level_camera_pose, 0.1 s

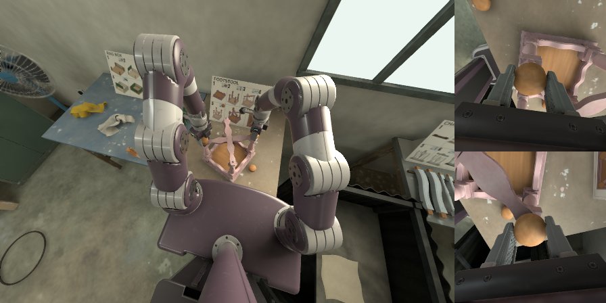R 146 670 441, -1 100 0, 35 0 94, 45. L -120 671 407, 0 100 0, 65 0 76, 46. Base. Camera 1673, 0 89 45, 100 0 0
R536668360499600500535500594045 L470668352500600500565500576046 B500500500

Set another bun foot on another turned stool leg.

R536668360500600501552499585056 L470668352500600500578500562059
